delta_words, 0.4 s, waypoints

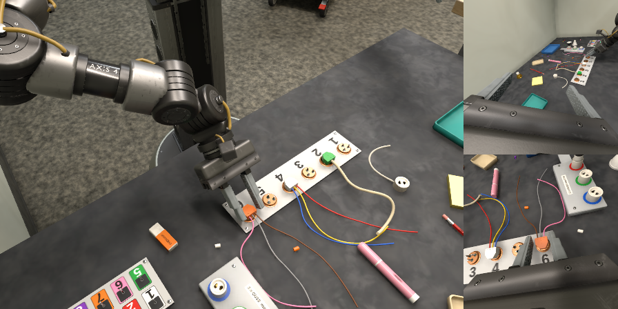R 16 589 347, 42 71 -56, -80 -1 -60, 32. L 472 349 703, -23 29 -93, -84 43 34, 110. Base. Camera 625, -2 78 63, 100 3 0

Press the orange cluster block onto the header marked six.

R left 2 up 14 away 2 tipright 1 L right 1 down 1 near 1 tipaway 0 B500500500
